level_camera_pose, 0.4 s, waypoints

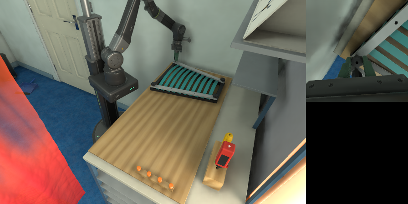R 187 670 1265, 0 100 0, 16 0 -99, 28. Base. Camera 745, 1 67 74, 100 -1 0
R547668566500600500516500401028 B500500500

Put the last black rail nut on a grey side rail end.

R547670566500600500516500401000
